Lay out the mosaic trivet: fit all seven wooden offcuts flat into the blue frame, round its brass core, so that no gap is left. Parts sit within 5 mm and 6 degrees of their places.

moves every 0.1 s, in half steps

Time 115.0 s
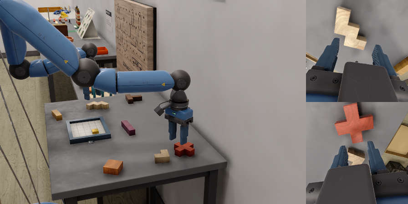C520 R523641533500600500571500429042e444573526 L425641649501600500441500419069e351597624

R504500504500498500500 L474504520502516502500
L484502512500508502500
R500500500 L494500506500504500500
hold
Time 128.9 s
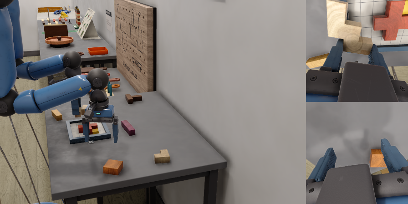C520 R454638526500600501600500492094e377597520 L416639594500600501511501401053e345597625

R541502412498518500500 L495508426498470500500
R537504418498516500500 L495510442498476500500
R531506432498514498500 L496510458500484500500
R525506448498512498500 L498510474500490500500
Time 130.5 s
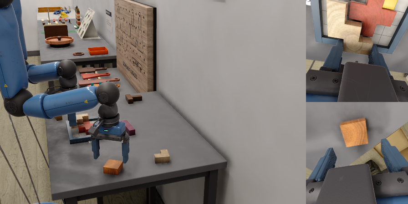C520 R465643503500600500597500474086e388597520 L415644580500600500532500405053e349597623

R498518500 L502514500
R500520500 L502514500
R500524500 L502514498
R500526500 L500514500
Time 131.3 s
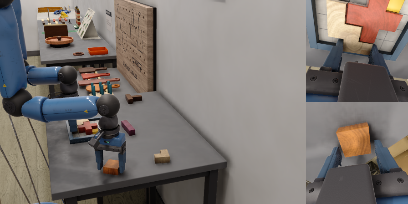C520 R465652503500600500597500474069e387597520 L415650579500600500532500405053e349597623

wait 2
R500500500500500500460 L500502500500500500517
R500500500500500500460
R500498500500500500460
hold
R500500500500500500460
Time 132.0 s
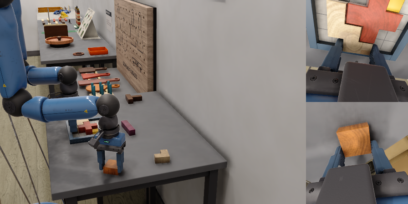C520 R465652503500600500597500474053e386597520 L415650579500600500532500405063e349597623

R500500500500500500490
R500500500500500500490
R500500500500500500490
R500490500 L500490500
R500474500 L500472500
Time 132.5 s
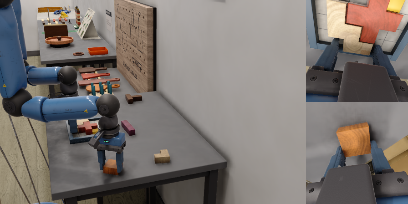C520 R465651503500600500597500474052e386597520 L415649579500600500532500405070e349597623

R496458506500498500500 L496458504500506500500
R488448518500494500500 L490448512500514500500
R476452536500490500500 L482456524500526500500
R465464554500486500500 L474476538500540500500
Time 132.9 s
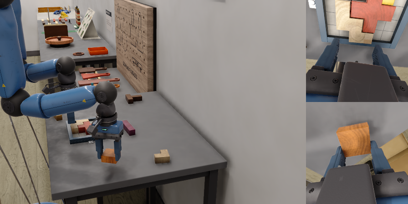C520 R462641507500600499598500479052e384597520 L413639582500600500521500402070e347597625

R455478567500482500500 L467492550500550500500
R449490577502478502500 L463498554500558500500
R447498581502478502500 L459500556502562500500
R447500583502478500500 L459500558502562500500
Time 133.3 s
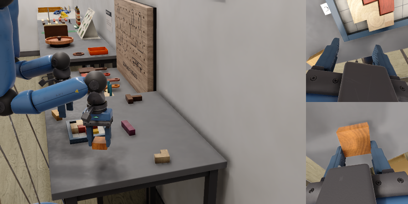C520 R453638521500600499600500492052e373596520 L406638592500600499484500401070e336596630

R447502583502478500500 L461500558500562500500
R445502583502476500500 L461500558500562500500
R445500583502476500500 L461502554502560500500
R447500583500478500500 L465504550502556500500
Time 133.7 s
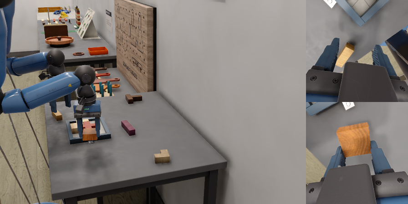C520 R439638542501600499599500512052e366595514 L396639606500600499437500423070e322592633

R449502579500478502500 L472506542502546500500
R453506571502480502500 L478508532500536500500
R461510562502484502500 L484508522500526500500
R469512550502488500500 L490506514502516500500
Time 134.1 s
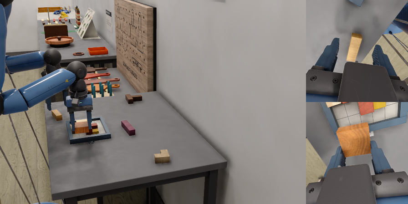C520 R429640557500600499596500526052e368595508 L391640614500600499417500444070e313589631

R480512536502490500500 L496504508502508500500
R486510522 L498502504500504500500
R492506512500498502500
hold
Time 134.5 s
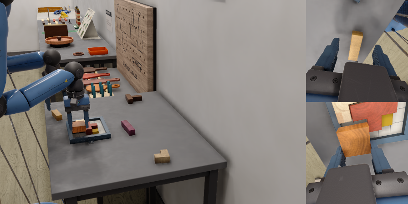C520 R426642563500600499595500531052e370595507 L391641615500600500415500448070e312589630

hold
hold
R500504500502498498500 L500502498500500500473
R500508500 L502506498
R500512500 L502510498
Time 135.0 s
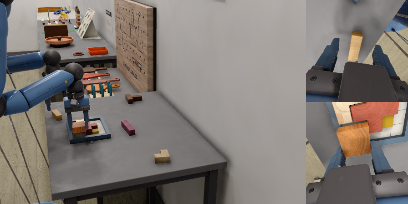C520 R425642563500600500595500532052e369595507 L391641615500600500415500448070e312589631

R500514500 L500514498
R500514502 L500518500
R502514504 L500520500
R502514504 L500524500500498500500
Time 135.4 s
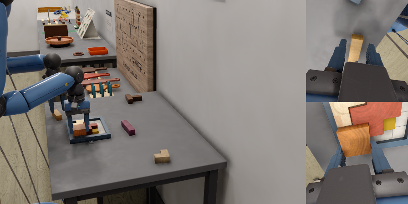C520 R426646564501600500595499532052e369595507 L391645614500600500415500447043e312589631

R500514502 L500526500
R498514500 L500528500500500500500
R498512498 L500526498
R498508498 L500516498
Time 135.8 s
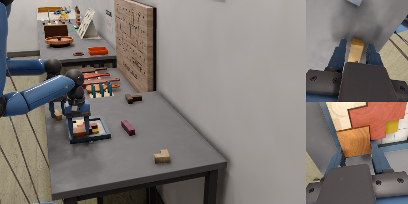C520 R426649564501600500595499532052e369595507 L391651614500600500415500447043e313589631

R500506500
hold
R500502500
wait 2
R500502500500500500517 L500500500500500500460
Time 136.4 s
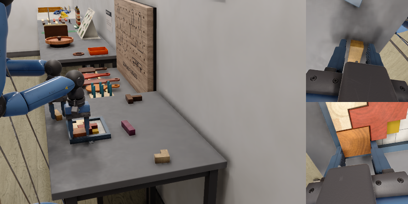C520 R425650564500600500595500532052e369595507 L391652614500600500415500447043e313589631

L500500500500500500460
L500500500500500500460
L500500500500500500461
hold
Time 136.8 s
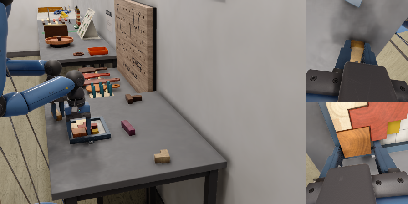C520 R425650564500600500595500532069e369595507 L391652614500600500415500447025e313589631

hold
R500490500 L500490502
R500474500 L500474500
R506458496 L506458494500496500500
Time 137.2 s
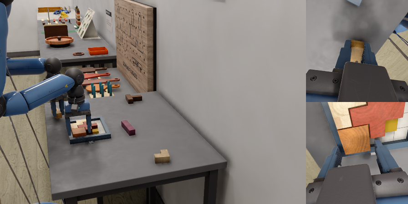C520 R426646563500600500595500532069e369595507 L391648614500600500415500447025e312589631

R520448490500502500500 L518448486500488500500
R538456480 L536452476500478500500
R556478473500504500500 L552464465500466500500
R572492465 L567478453500458502500
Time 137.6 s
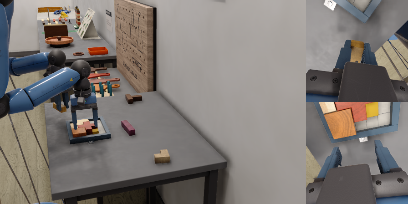C520 R435639559500600500596500530069e371596511 L400639608501600500428501430025e322592631

R582498459500504500500 L577492445500452502500
R587500455500506500500 L581498443500448500500
R589500455498506500500 L579498443500448500500
R589500455498506500500 L579498443498448498500
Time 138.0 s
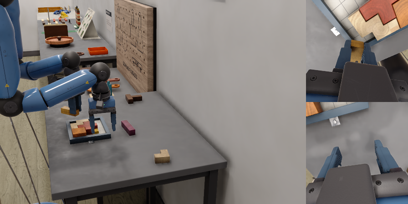C520 R452639550500600501596500526069e380597519 L415639597500600501456500410025e343597626

R587500455 L579500443498446498500
R587500455498504498500 L579500443500446500500
R588500457498506498500 L581498443500448500500
R588498457500506498500 L577500445498450498500
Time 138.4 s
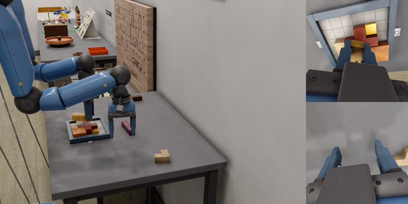C520 R474639539500600500598500522069e395596523 L435639582500600500500500400025e362596617

R587498455500506500500 L569504449498454498500
R587500455 L558506457500462500500
R586498457498504498500 L544508467500470500500
R582500459498506498500 L530508478500478498500
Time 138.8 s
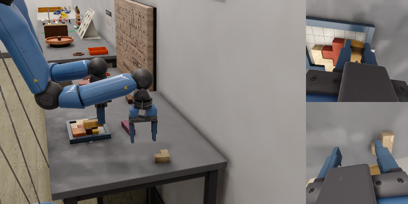C520 R493639529500600500598500519069e412592523 L447641574500600501527501404025e376592610

R574502463500506498500 L518508486498486498500
R562504469500504498500 L510506494
R548506475 L504502498500498500500
R534506482500502500500
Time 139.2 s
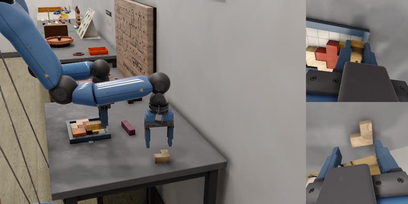C520 R505640523500600500599500516069e426586521 L449642572500600500531500405025e378591608

R520504490
R510504494
R504502498
hold
hold
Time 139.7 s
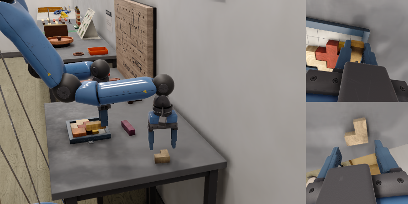C520 R508641521500600500599500515069e429585521 L449642572500600500531500405025e378591608

hold
R500502500 L500504502
R500504500 L498508502
R500508500 L498512500
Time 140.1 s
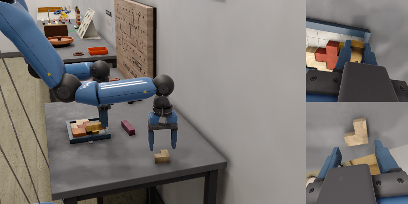C520 R509642521500600500599500515069e429585521 L449643572500600500531500405025e378591608

R500514500 L498514500
R500518500 L498514500
R500520498 L496514502
R498524500 L496514502
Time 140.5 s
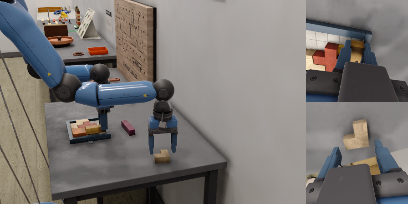C520 R509646521500600500599500515069e429585521 L449646573500600500531500405025e377591609

R498526500 L500514500
R500528500 L502512500
R500526500 L502512500
R500516500 L500510500
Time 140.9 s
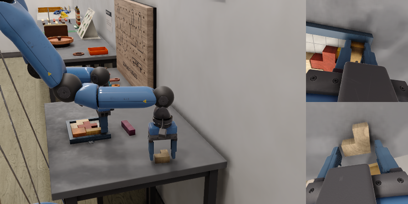C520 R508652521500600500599500515069e429584521 L449649573500600500531500405025e377591609

L500506500
hold
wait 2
R500500500500500500460 L500500500500500500517
R500500500500500500460
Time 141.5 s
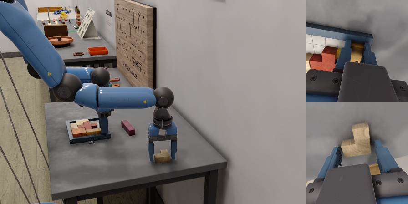C520 R508652521500600500599500515069e429584521 L449650573500600500531500405025e377591609

R500498500500500500460
hold
hold
R500500500500500500460
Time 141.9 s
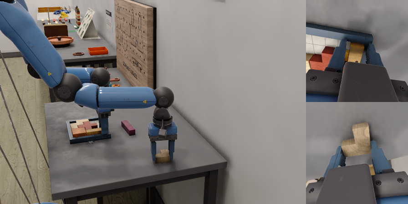C520 R509652521500600500599500515052e429584521 L449650573500600500531500405042e377591609

R500498500500500500490 L498496500
R498482500500500500490 L498482500
R498464502500502500490 L500466502500498500500
R488452510500512500500 L504452514500494500500
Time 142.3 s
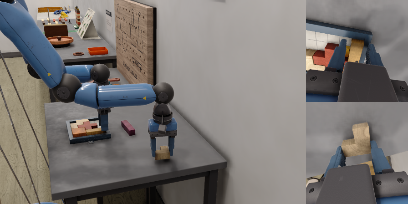C520 R508647521500600500599500514052e429585521 L449645573500600500533500405042e377591609

R474448522500524500500 L506450532500488500500
R454458535500538500500 L507466556500478500500
R439472549500552500500 L509486578500468500500
R427486559500564502500 L513496592500464500500
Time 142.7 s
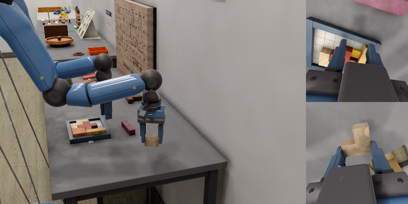C520 R497639530501600500598499480052e419589523 L451639587500600500550500413042e377592613

R421496565500570502500 L515500600500460500500
R419500567500572500500 L517500602500458500500
R419500565502574500500 L517498602502460500500
R419500565502574502500 L515500602502460500500
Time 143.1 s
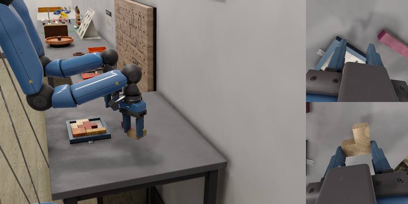C520 R479638545501600500573499431052e405594526 L455639610500600500574500433042e376593619

R417502567502574502500 L515500602502458500500
R417502567500574500500 L517500602500458500500
R419500567500574500500 L517498602500460500500
R419500565502574502500 L517500604502460500500
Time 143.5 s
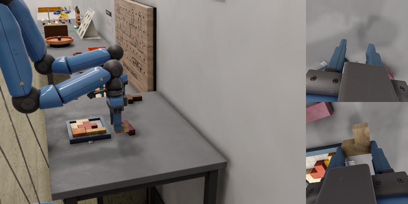C520 R461638560501600499524499403052e392596525 L458639633500600499592500460042e379592625

R419502565502574502500 L517500604502458500500
R419502567502572500500 L517498602502458500500
R419500567502572500500 L515498600502460500500
R419500567502574500500 L515500602500460500500
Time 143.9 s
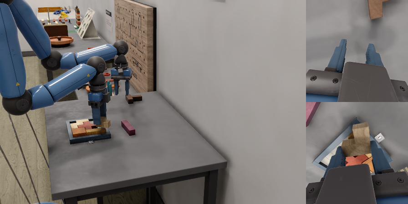C520 R443638574501600500469500405052e385597522 L462639656500600500600500491042e385589632

R417502567502574502500 L515500602500460500500
R419500567502574502500 L515500594502462498500
R421500567500572502500 L513502582502466498500
R425504561500568500500 L511506566502474500500
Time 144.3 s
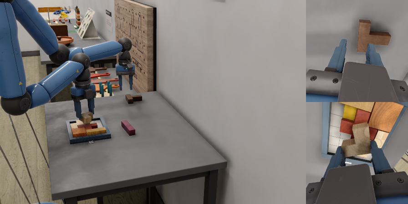C520 R426639588501600499424500435052e384597522 L465639676500600500598500519042e391584642

R433506555502560500500 L507508550500480500500
R447510545502548502500 L506506532500486500500
R460512534500536502500 L504504518502492500500
R474510522500524500500 L502502508
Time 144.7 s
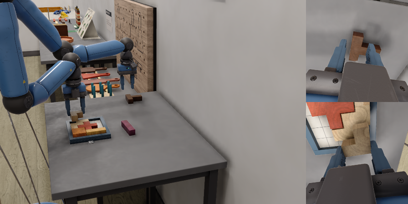C520 R415641597500600499407500464052e385597525 L466641682500600500596500528042e395581646

R484508514502514500500 L500500502
R494504508502508500500
R498500502
hold
hold
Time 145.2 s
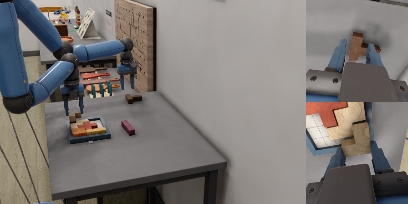C520 R414642598500600500405500469052e385597525 L466641682500600500596500527042e395581646

R500504500 L500502500
R500508498 L500506500
R500512498 L500508500
R500514500 L500512500
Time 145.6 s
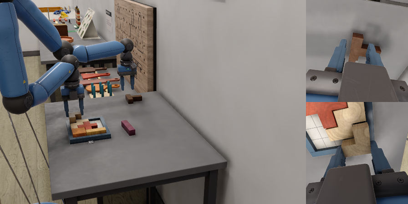C520 R414643598500600500405500469052e385597525 L466642682500600500596500527042e395581646

R502514498 L502516500
R504514498 L500520500
R504514498 L500524500
R502514498 L500528500
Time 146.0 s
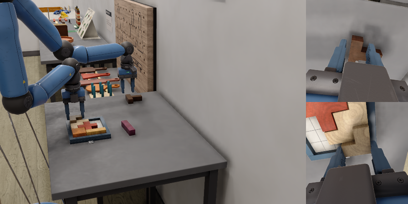C520 R414647598500600500405500469052e384597524 L466647682500600500596500527042e395581646

R498514500 L500528500
R498512500 L500526500
R498508500 L500516500
R500506500
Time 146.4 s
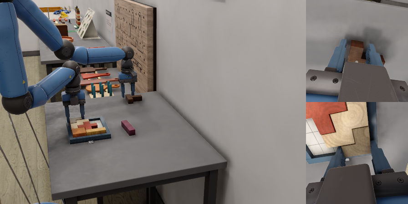C520 R414649598500600500405500469052e384597524 L466652682500600500596500527042e396580647

hold
hold
hold
R500502500500500500517 L500500498500500500460
L500500498500500500460
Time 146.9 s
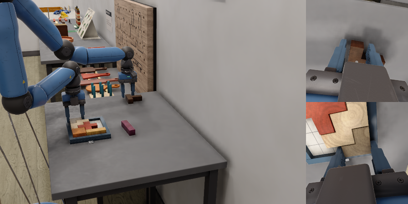C520 R414650598501600500405500469052e384597524 L466652682500600500596500527042e396580647

L500500500500500500460
hold
L500500500500500500466
hold
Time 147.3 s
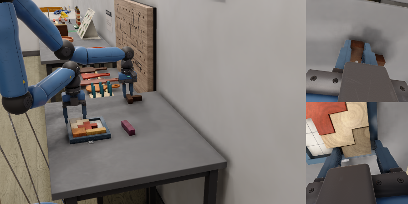C520 R414650598500600500405500469069e384597524 L466652682500600500596500527025e396580646

R498496500 L498496500
R498482498 L498482500
R502464498 L500464498500502500500
R514452496502500502500 L496452486500508500500
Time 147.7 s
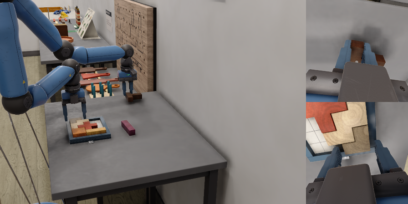C520 R414646598500600500405500469069e384597524 L466648682500600500596500527025e395581646

R528450490506498502500 L488448470500516500500
R546466483510498504500 L481456450500528500500
R564486477514498504500 L477470432500538500500
R576496473516496504500 L471486420498546502500
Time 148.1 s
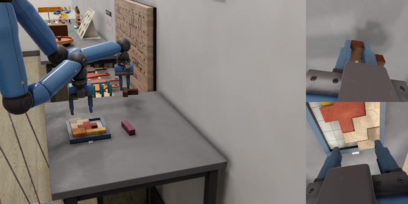C520 R424639595497600507405500467069e385597524 L462639672501600501600499507025e389586640

R584498471516496506500 L469496412498550502500
R586500471518496506500 L469500408500552500500
R588498471518496506500 L467502408500552500500
R586498471518496506500 L465500410500552500500
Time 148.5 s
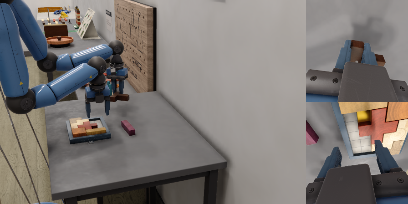C520 R443638588492597521407499464069e388597525 L455639652500600501595500468025e379592631

R586498471518498506500 L467500410498552500500
R586498469518498506500 L467500408498552502500
R586498469516496506500 L469500408500552502500
R580498473516496504500 L469500410500552500500
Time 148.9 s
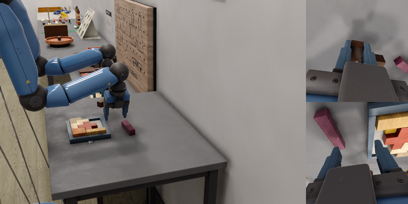C520 R462638581485593534408499462069e399595528 L448638631500600501574501433025e370595625

R570498477514498504500 L467500410498552500500
R554500481510498504500 L469502416498548500500
R542500484508498504500 L473506426500542500500
R528500490506500502500 L479510442500532500500
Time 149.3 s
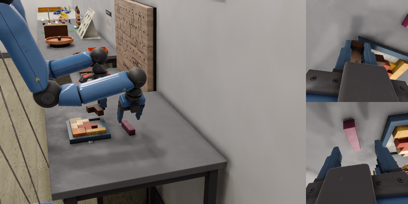C520 R474638577482589541408500460069e410592529 L442639615501600501548500412025e363596621

R516502494 L484510456498524500500
R506502498 L488510470498516502500
L492508484500510500500
L498504494
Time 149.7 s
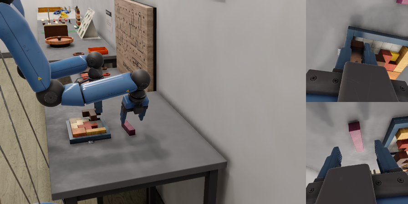C520 R478639576481588543408500460069e412592529 L439641606501600501532501405025e361596621

L500500498498502500500
hold
hold
R498502504500500500473 L500504500
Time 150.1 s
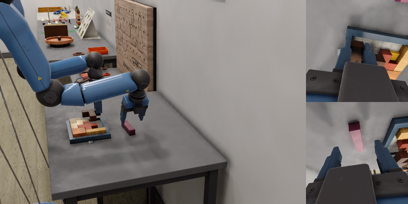C520 R478638576481588543408500460069e412592529 L439642605501600500531500405025e361596621

R496504508 L500508500
R496508508 L498512500
R496514508 L498514498
R496518508 L498514496
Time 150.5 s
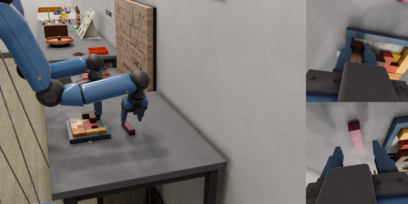C520 R477640578481588543408500460061e412592529 L439644605501600500531500405025e360596621

R496520508 L498512496
R498524504 L498514496
R498528502 L498514498
R500528500 L500514500
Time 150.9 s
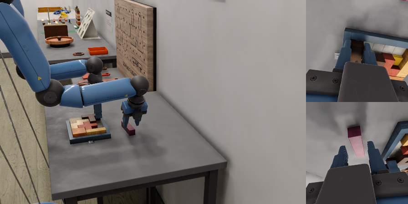C520 R476646579481588543408500460042e411592530 L438648604501600500531500405025e360596621

R500526500 L500512502
R500516500 L500508502
L500506500
L500502500
